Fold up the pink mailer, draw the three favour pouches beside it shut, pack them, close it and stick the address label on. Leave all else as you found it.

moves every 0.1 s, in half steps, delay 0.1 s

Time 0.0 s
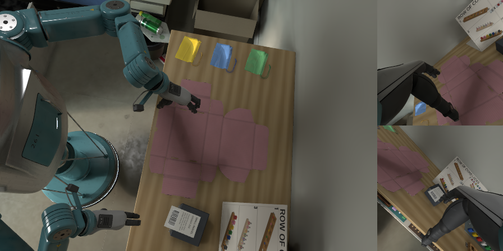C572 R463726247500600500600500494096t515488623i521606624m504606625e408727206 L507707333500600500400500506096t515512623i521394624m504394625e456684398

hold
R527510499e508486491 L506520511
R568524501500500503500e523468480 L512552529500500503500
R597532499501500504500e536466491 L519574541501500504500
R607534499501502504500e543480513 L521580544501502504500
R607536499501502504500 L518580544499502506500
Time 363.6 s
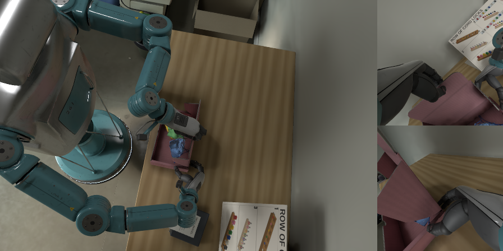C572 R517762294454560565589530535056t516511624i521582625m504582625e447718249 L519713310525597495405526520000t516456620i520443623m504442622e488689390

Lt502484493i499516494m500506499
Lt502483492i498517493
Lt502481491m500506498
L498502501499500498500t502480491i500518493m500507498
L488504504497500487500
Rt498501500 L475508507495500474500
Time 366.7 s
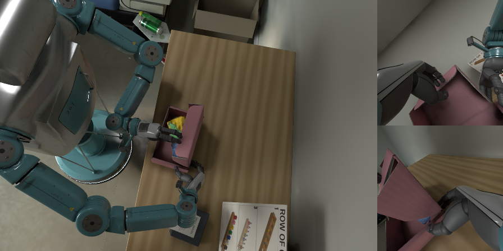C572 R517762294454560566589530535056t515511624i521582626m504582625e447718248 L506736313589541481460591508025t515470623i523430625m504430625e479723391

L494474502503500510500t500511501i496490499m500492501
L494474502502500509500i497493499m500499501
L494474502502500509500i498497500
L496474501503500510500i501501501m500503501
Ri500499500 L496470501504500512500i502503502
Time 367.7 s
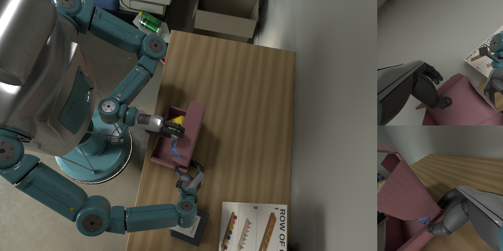C572 R517762294454560566589530535055t515511624i521581626m504582625e447718248 L505719313573567485435574513049t515485625i521421625m504422626e482716390

L520464493508500537500
L521474491508500537500
L524478492509500536500
L524484492508500534500
L524492492507500535500e505466486
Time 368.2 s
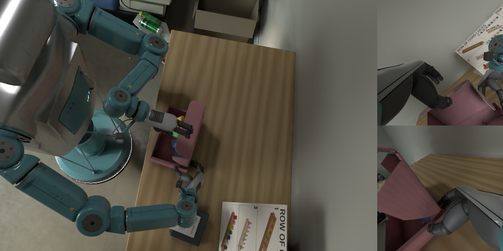C572 R517762294454560566589530535056t515511624i521582626m504582625e447718248 L509711312547588491414547518050t515485625i521421625m504421626e484709385

L526502491507500535500e510458493
L527506492507500535500e508458494
L527510492508500537500e506462491
L527510492508500537500e504458489
L526512491508500537500e502458489
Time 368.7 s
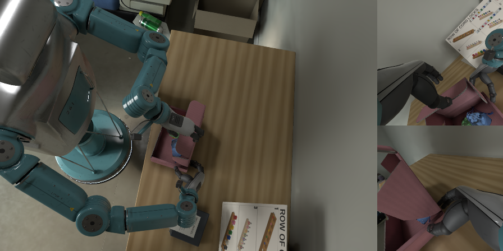C572 R517762294454560566589530535056t515511624i521582626m504582625e447718249 L514711310516599497403516520050t515485625i521421625m504421626e485699382

L527512492507500535500e499458486
L527514492507500535500e496458478
L525514493507500532500e492460473
L516508495503500520500e494472479
L506502498500500507500
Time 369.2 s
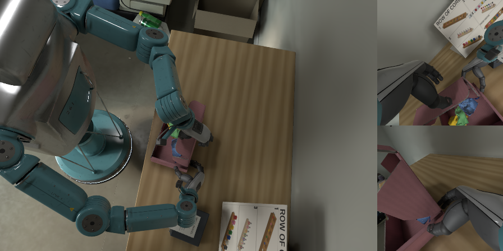C572 R517762294454560566589530535056t515511624i521582626m504582625e447718248 L520715308483598504404482520050t515485625i521421625m504421626e484688377

hold
hold
hold
R498500501500510500500 L491512504500510500500e508506517
R497500502500518500500e473504468 L480526510500516500500e513512533
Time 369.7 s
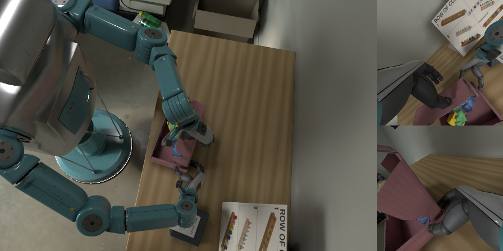C572 R517762294454560566589530535056t515511624i521582626m504582625e447718249 L520715308480598504404479520050t515485625i521421625m504421626e484687376

L468532514500512500500e515512539
R498500501 L460530513e511510534
L455532514e509512531
L454530515t501501500e507510530
L454532515e508506527
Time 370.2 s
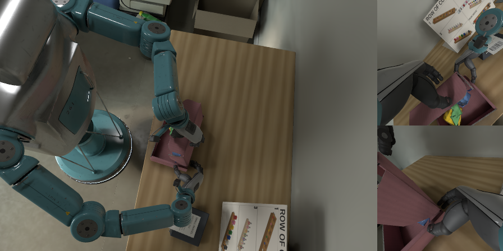C572 R517762294459560569591530528056t515511624i521582626m504582625e444718244 L512722311480598506406480528050t515485625i521421625m504421626e487690385

R500500500500502500500 L455534514499500498500e505512524
R500500500 L457534513497500487500e505520526
L455534514493500475500t500499499i500501500
L457536513490500467500
L460536513489500466500
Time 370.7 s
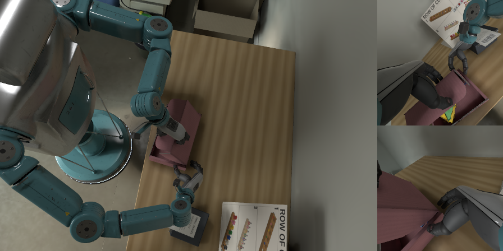C572 R517763294460560569591530527056t515511624i521582626m504582625e443719244 L501731314490599503405490528052t515487624i521420625m504420625e488694392

L466536511489500466500
L473536508489500466500
L484530505491500464500t500498500m499501499
L494524502491500464500
L504522499489500466500t500498501
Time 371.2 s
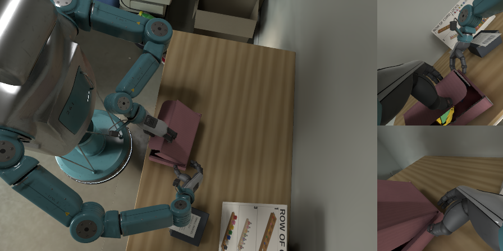C572 R517762294460560569591530527056t515511624i521582626m504582625e443719244 L493739316522597493407523528051t515487624i521421625m504421625e488700394

L514524495490500470500
L527530489496500488500m500500501
L536534488503500508500
L528524494t500499500
L513510497501500504500m501500500
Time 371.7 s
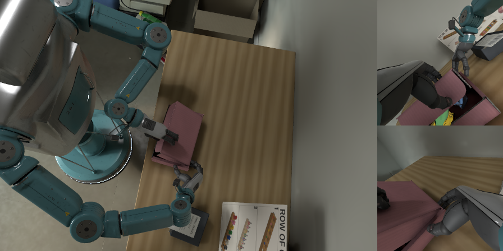C572 R517762294460560569592530527056t515511624i521583626m504582625e443719244 L498746315536593489411538526050t515486625i521421625m503421625e487704394

Lt500498500
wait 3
Ri500498499
Lt501497500
hold
Ri500498500 L500506503500498497500
L495514506499498496500
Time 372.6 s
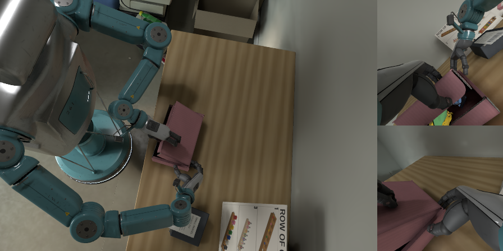C572 R517763294460560569592530527056t515511624i521583625m504582625e443719244 L499747314534594489410535527051t515486625i521421625m504421625e487705395

L489522508500496493500
L487524510498496491500
L488526507497498490500t500497499
Ri500497501 L489526506496498488500m499502500
L485520507500500497500t500497499i500501500m499501500
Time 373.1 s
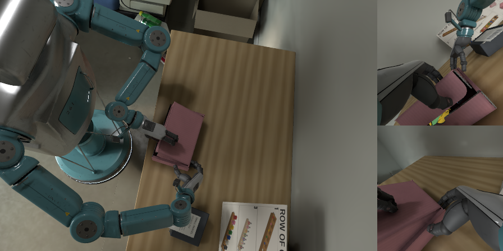C572 R517762294460560569592530527056t515511624i521583625m504582625e443719244 L497751316540591489412541524053t515487625i521419625m505419625e486708394

L480510507504500512500t500494500i500503500m500502500
Ri500499500 L478506507507500522500t500493500i500505500m500504499
Ri500502500 L478510507508500527500m500504499e501498504
L479514506507500525500t500495500i500505500m500504500
L481520505506500521500m500504500
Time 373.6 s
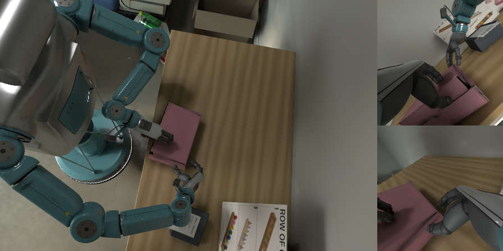C572 R517763294460560569591530527055t515511624i521581626m504582625e443719244 L492755318531595492409532525048t515483624i521421625m504419625e485710394

L485526504503500513500
L491528502502500506500t500501500i499500500m500502500
L494522502502500503500t500507500i500496500m500499500
L498512501t500507500i500496500
L500504500t500504500i500497500
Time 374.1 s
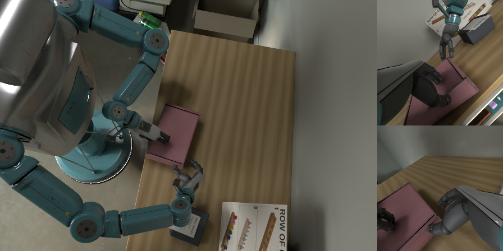C572 R517763294460560569591530527056t515511624i521582626m504582625e443719244 L488760319520598495406521526045t515482624i521423625m504421625e484713395

Li500498500
Li500499500
R499492498 L503494500i500501500
R486470495498502497500 L502470503i500501500
R476450491492508493500t500504500i500497499m500496500 L507448510498506501500t500496500i500504500m500503500e513468517
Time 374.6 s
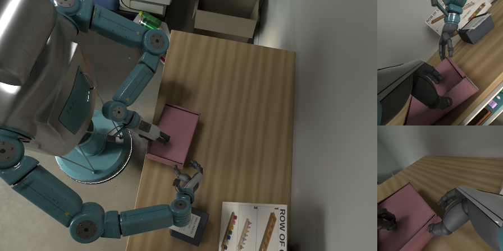C572 R516761294460560569592530527056t515511624i521582626m504582625e443719244 L488760319520598495406521526051t515486624i521420625m504420625e484713395

R467450487484514489500t500510500i500491499m500491500 L516448528498518501500t500495500i500505500m500505500e518458554
R465460487478518484500t500512500i500488500m500488500 L529458548500528500500t500495500i500505500m500505500e519456591
R463468488475520481500t500511500i500488500m500488500 L537470562500534500500t500496500i500505500m500505500e510460616
R460472488475522481500t500503500i500498500m500499500 L537476565500536500500t500496500i500505500m500505500e499458624
R462472486475520481500t500498500i500499500m500499500 L537478565500538500500t500496500m500504500
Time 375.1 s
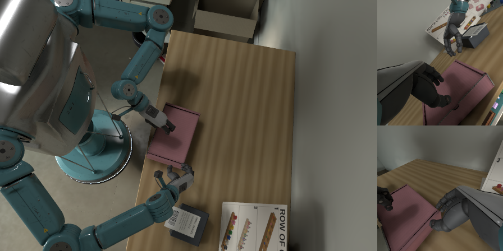C572 R508751291479576562598520508030t515524624i521569625m504569625e430712229 L494749329518598490413521545038t515480624i521427625m504427625e488704411

R465474487474520482500t500502500i500498500m500497500 L537478565500538500500t500499500m500501500
R469476486474520482500t501509498i500494499m500496499 L538478566500538500500t500491498i500507498m500503499
R472478483473518481500t500501500i500499500m500499500 L537478565501538502500t500498500i500501500m500501500
R475480477473518481500t499500500i500501500 L537480565501538502500t500494499i500504499m500503499
R478482474473518481500t500510497i500493498m500496499 L537478565498538501500t500503501i500497501m500499501
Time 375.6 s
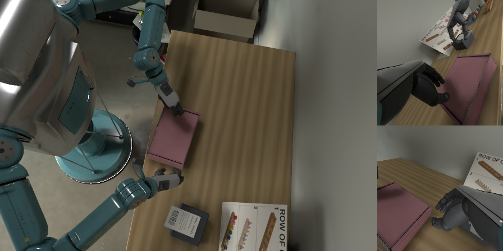C572 R501745286504590543599502488025t516527624i521567625m504567625e419706220 L503743346514598486434520572027t515474624i521433625m504431625e481693442

R482484473471516482500t500501500i500499500m500499500 L537478565498538501500
R485484471471516482500t501508498i500495499m500497499 L535480556500532500500e467456543
R487486467470514480500t500494502i500504502m500501501 L521488531499520498500
R489488466468514481500t500501500i500499500m500499500
R491492464468514481500t500495502i500503501m500501501
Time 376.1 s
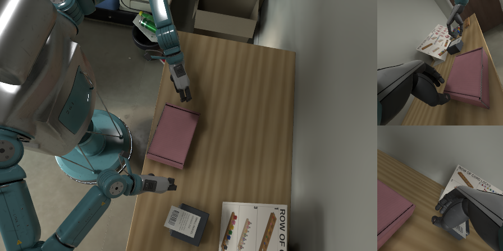C572 R497741277525595517595479476020t515530623i521564625m504566625e414704218 L510738359510598481454521586031t515476624i521431625m504430626e471684456

R493492465468514481500 L500500500
R492492463468514481500
R493492468473512485500
R495496481484508492500
hold
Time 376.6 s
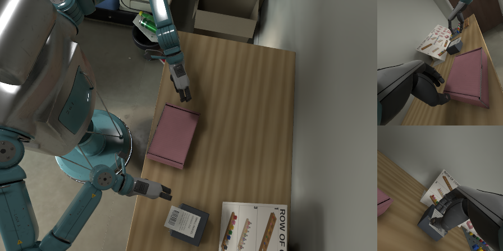C572 R496739267540591489587458473024t515527625i521566626m504566625e413706218 L510738359510598482454521586031t515476624i521431625m504430626e471684456

hold
hold
B495501500
B484502500
B477503500
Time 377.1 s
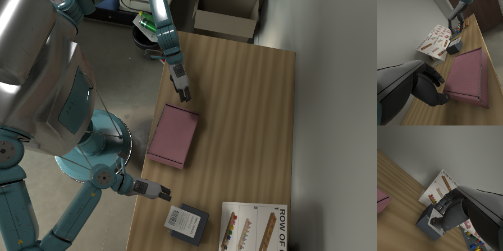C572 R495739267540591488587458473024t515527625i521566626m504566625e412707219 L510739359510598482454521587031t515476624i521431625m504430626e470684456

B480502500
hold
hold
hold
hold
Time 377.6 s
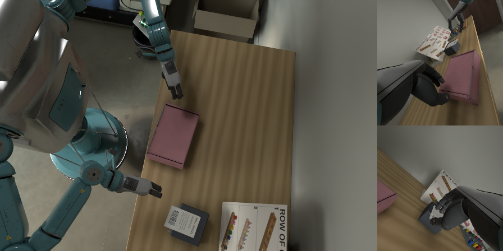C572 R489739269540591488587458473024t515527625i521566626m504566625e405707221 L503739361510598482454521586031t515476624i521431625m504430626e463684458

hold
hold
hold
hold
R500506480495502486500 L514502499503512500500
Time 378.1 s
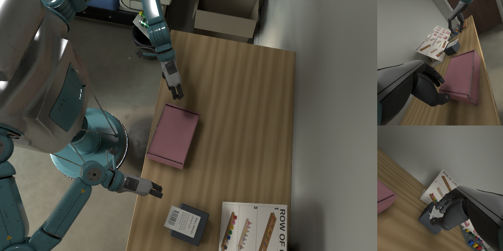C572 R489739269540591488587458473024t515527625i521566626m504566625e405707221 L503739361510598482454521586031t515476624i521431625m504430626e464684458

R501512459491504472500 L530506497504524502500
R501518449488506464500 L540506492504530502500
R502518450488506464500 L540506492506530501500
R502522456488504464500 L538506494506530501500
R504530462488502464500 L536506495504530502500
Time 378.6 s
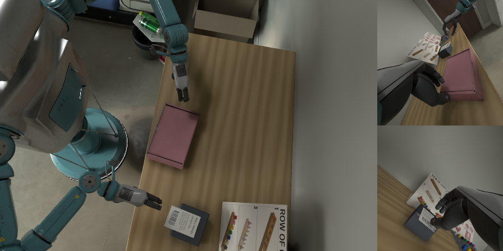C572 R490742258561576478572435474024t515527625i521566626m504566625e397709219 L511740360505599484474517595031t515476624i521431625m504430626e468684453

R505540471487502463500 L536504495504530502500
R507550480485502464500 L534504495503528500500
R509558488486502465500e514552525 L522504496502518499500
R509560496487500467500e520554530 L509502498502508499500
R504540499490500477500
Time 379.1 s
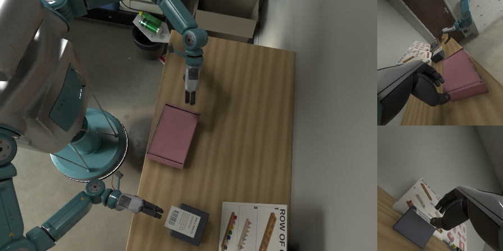C572 R492753252581550470547414482024t515527625i521566626m504566625e394718223 L518741359501599486495514599031t515476624i521431625m504430626e473689444

hold
hold
hold
hold
R514502495
R526506491502500499500
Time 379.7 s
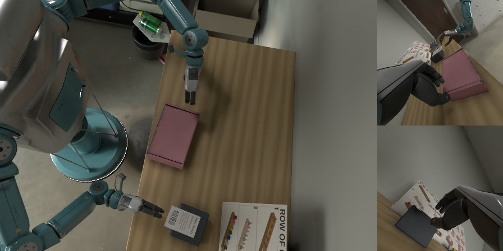C572 R493756252584544468541410485024t515527625i521566626m504566625e396723226 L518741359501599486495514599031t515476624i521431625m504430626e474689443

R532508489
R532508489499500498500
R530508487
R529508488499500498500
R520506493
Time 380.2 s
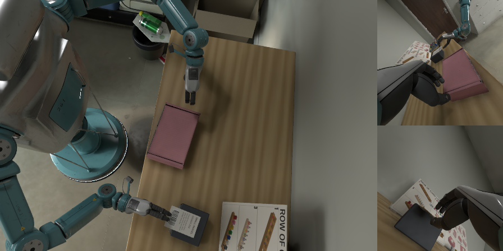C572 R500758249585543468540410485024t515527625i521566626m504566625e400725228 L518741359501599486495514599031t515476624i521431625m504430626e474689443

R508502497
hold
Rt500505500i500497500m500497500
Rt500507500i500494500m500495500
Rt500507500m500495500
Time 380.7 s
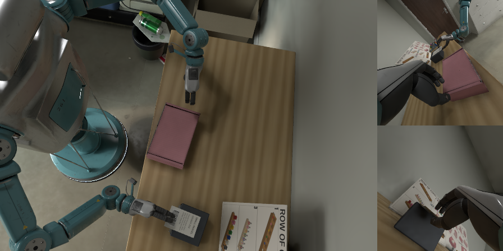C572 R503759248585542468539409485020t515529625i521565626m504565625e401726229 L518741359501599486495514599031t515476624i521431625m504430626e474689443

Rt500506500i500494500m500495500
Rt500506500i500494500m500495500
Rt500506500i500494500m500495500
Rt500506500i500494500m500494500
Rt499505500i500494500m500494500
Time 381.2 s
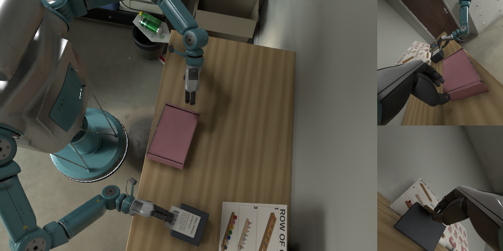C572 R503759248585542468539409485002t516539625i521555626m504557626e401726229 L518741359501599486495514599031t515476624i521431625m504430626e474689443

Rt500503499i500496499m500497499
Rt500508497i499495498
Rt501515494i499492496m500498497
Rt501518492i499489495m500496497
Rt501516493
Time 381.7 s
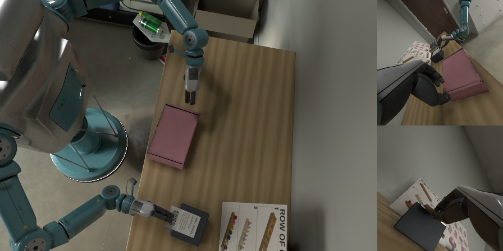C572 R503759248585542468539409485000t515542624i521554626m504554625e401726229 L518741359501599486495514599031t515476624i521431625m504430626e474689443

Rt501515494
hold
hold
R502486499503500508500
R504468499507500515500
R508460497506500518500
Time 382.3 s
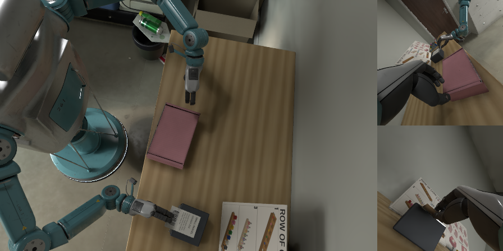C572 R503757248583545469542411484000t515543624i522553626m504554625e401725228 L518741359501599486495514599031t515476624i521431625m504430626e474689443

R509460496506500518500
R512462496507498515500e502464483
R514462495504498509500
R512462496502500506500
R509464496
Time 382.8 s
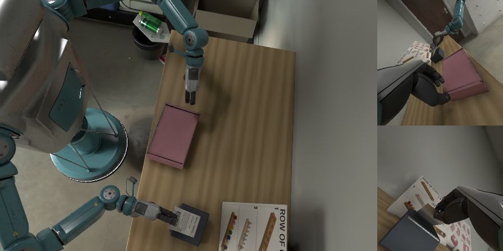C572 R506748247577557472553418480000t515543624i522553626m504554625e401717223 L518741359501599486495514599031t515476624i521431625m504430626e474689443

R506464498500500500500
R502462499
R496454505498500494500
R489448516497500490500
R488462547496500491500
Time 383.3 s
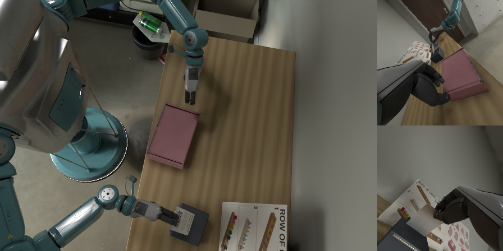C572 R506737247578555471552417481000t515543624i522553626m504554625e400713222 L518741359501599486495514599031t515476624i521431625m504430626e474689443

R487480578498498494500e529520515
R486494597e541532524
R486498601499498498500e545540533
R488500603498498497500e547548542
R486498604499498496500e548548549
